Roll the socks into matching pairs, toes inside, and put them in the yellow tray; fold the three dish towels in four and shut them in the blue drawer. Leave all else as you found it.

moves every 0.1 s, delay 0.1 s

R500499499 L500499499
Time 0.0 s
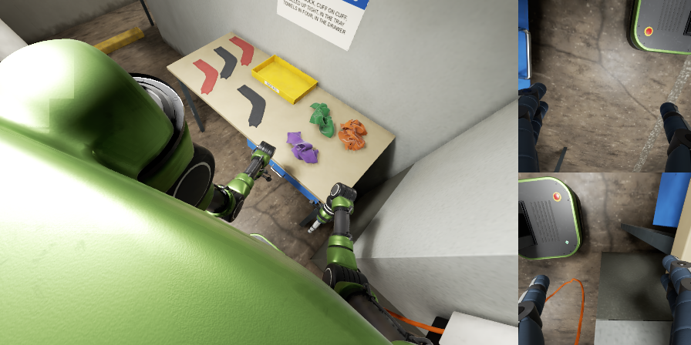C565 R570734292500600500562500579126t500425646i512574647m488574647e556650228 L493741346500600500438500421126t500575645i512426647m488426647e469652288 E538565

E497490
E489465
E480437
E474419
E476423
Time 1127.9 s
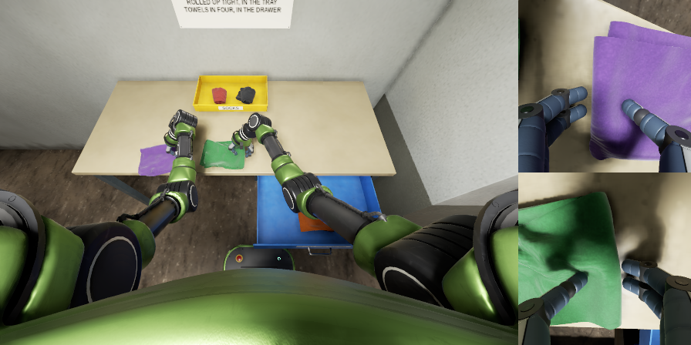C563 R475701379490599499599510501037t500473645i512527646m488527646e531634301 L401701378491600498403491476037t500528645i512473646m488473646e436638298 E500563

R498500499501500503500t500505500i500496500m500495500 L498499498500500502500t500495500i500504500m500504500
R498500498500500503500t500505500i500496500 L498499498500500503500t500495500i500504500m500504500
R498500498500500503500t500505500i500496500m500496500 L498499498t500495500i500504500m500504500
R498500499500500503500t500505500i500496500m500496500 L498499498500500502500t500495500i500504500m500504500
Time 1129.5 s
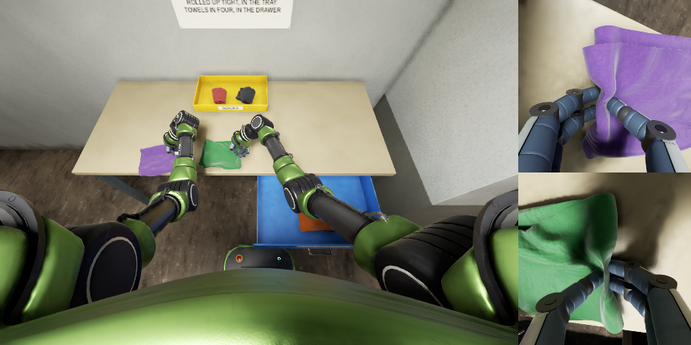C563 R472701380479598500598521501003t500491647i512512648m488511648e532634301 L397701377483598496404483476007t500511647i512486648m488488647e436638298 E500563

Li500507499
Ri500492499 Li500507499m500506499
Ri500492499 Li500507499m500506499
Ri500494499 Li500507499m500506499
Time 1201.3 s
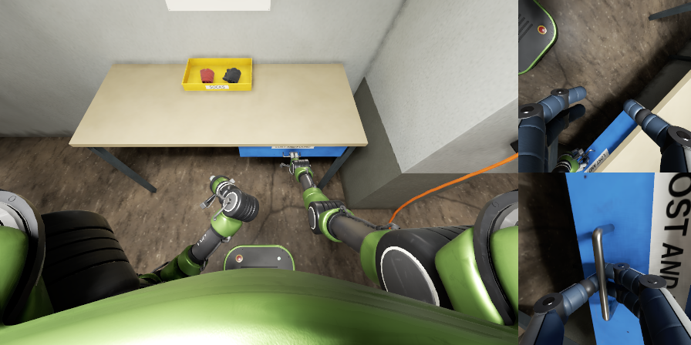C563 R555735398499545589500411545000t500495643i512500644m488501643e559645284 L471664313478594526439466571043t500531645i512471647m488470647e436651231 E500563

R499498493t500479502m500520503
R499500495t500489501
R499500497t500497500i500504500
R500500498t500501500m500502500
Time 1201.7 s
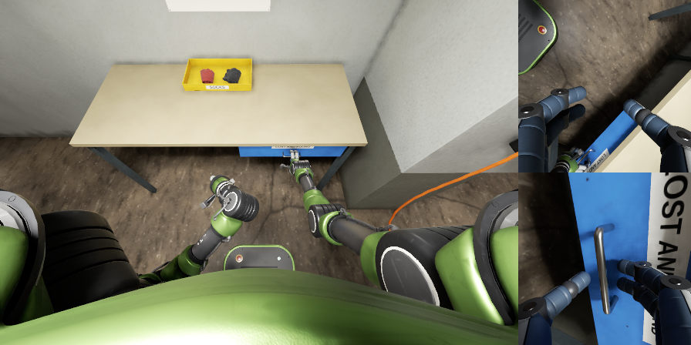C563 R555735397499545589500411545033t500473645i512524647m488523647e560646283 L471664313478594526439466571043t500531645i512471647m488470647e437651232 E500563

Rt500502500i500499500
hold
Rm500499500
hold
hold
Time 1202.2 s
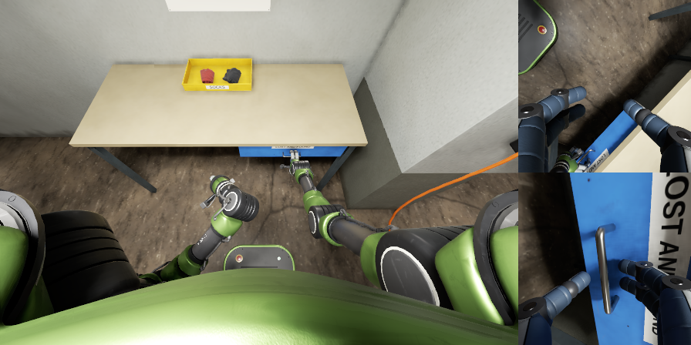C563 R555735396499545589500411545032t500475645i512524647m488524647e560647282 L471664313478594526439466571043t500531645i512471647m488470647e437651232 E500563

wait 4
R500498498
hold
hold
hold
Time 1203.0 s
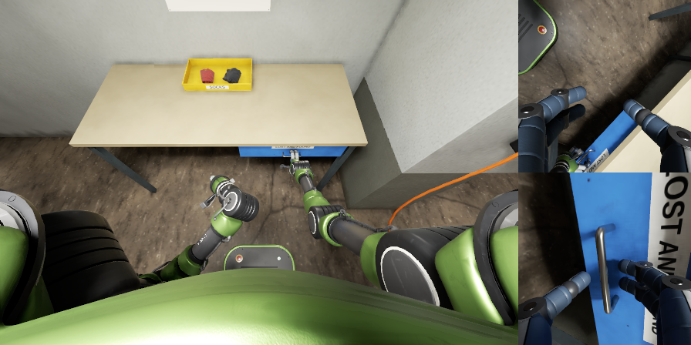C563 R555735396499545589500411545032t500475645i512524647m488524647e560647282 L471664313478594526439466571043t500531645i512471647m488470647e437651232 E500563

hold
R500499497
R500497495
R500495491
R500493487
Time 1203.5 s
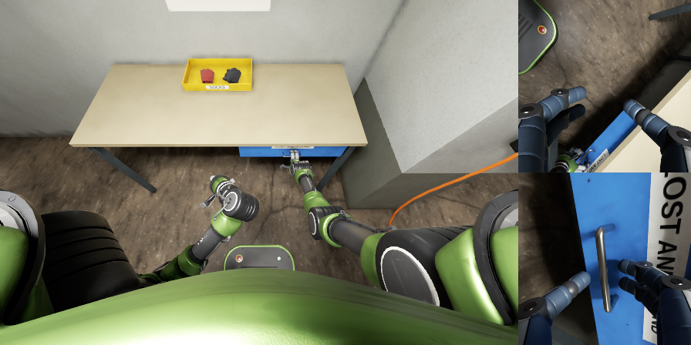C563 R555734396499545589500411545032t500475645i512524647m488524647e560647281 L471664313478594526439466571043t500531645i512471647m488470647e437651232 E500563

R500491483
R500489479
R500487477
R500486474
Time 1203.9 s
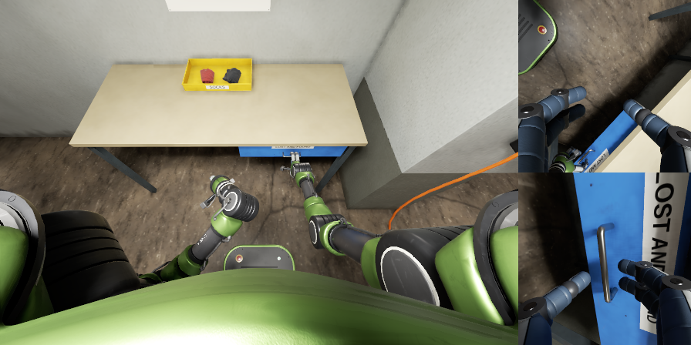C563 R555732391499545589500411545032t500475645i512524647m488524647e560650274 L471664313478594526439466571043t500531645i512471647m488470647e437651232 E500563

R501485471
R502484469
R503482466
R504480463
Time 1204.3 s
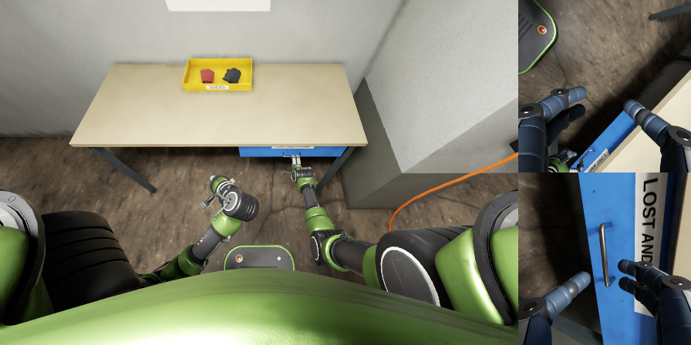C563 R555728383499546589500411546032t500475645i512524647m488524647e561652262 L471664313478594526439466571043t500531645i512471647m488470647e437651232 E500563

R504478460
R505477458
R505477457
R506478458
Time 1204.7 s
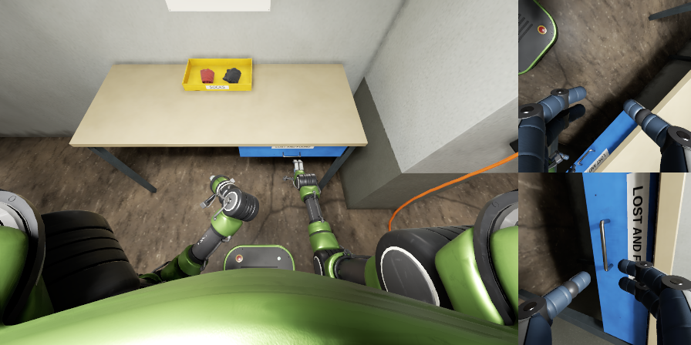C563 R556722372499546589500411546032t500475645i512524647m488524647e562654248 L471664313478594526439466571043t500531645i512471647m488470647e437651232 E500563

R505480463
R504484469
R503489480
hold
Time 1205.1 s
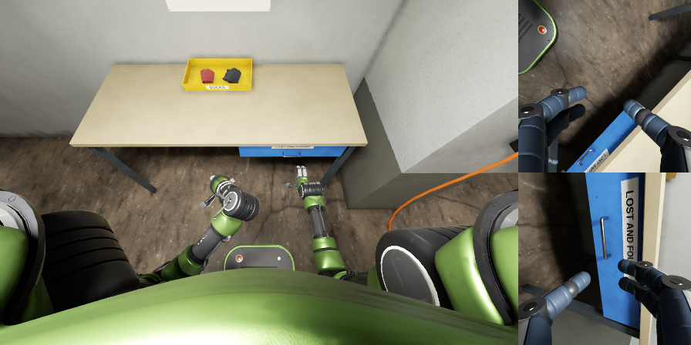C563 R558716360499545589500411545032t500475645i512524647m488524647e563653235 L471664314478594526439466571043t500531645i512471647m488470647e437652232 E500563

R501497496
R500499498
hold
hold
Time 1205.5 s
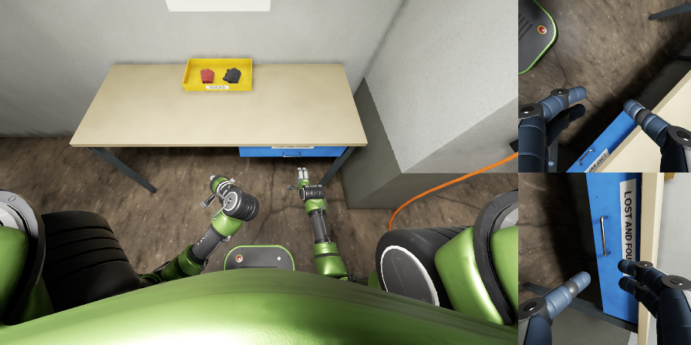C563 R558714357499545589500411545032t500475645i512524647m488524647e563653232 L471664314478594526439466571043t500531645i512471647m488470647e437652232 E500563

hold
hold
hold
hold
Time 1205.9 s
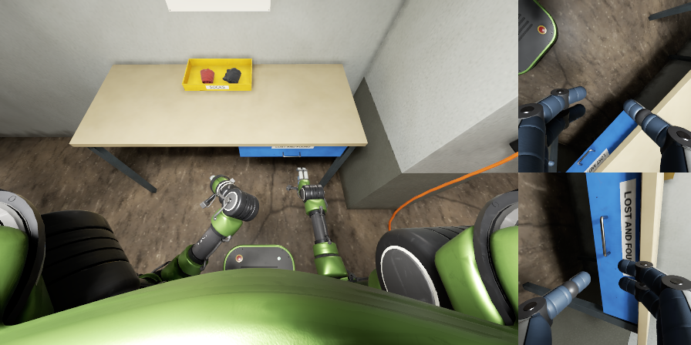C563 R558714357499545589500411545032t500475645i512524647m488524647e563653232 L471664314478594526439466571043t500531645i512471647m488470647e437652232 E500563

hold
hold
hold
hold
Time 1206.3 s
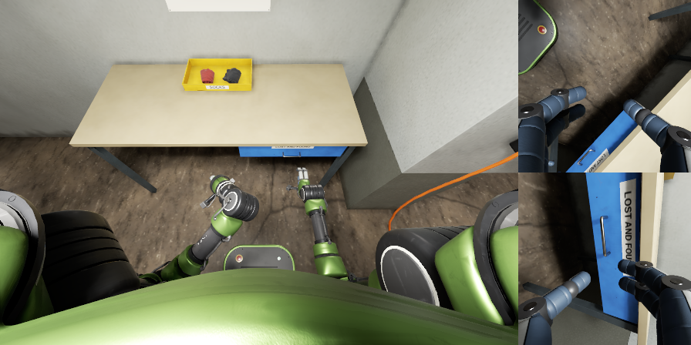C563 R558714357499545589500411545032t500475645i512524647m488524647e563653232 L471664314478594526439466571043t500531645i512471647m488470647e437652232 E500563

done
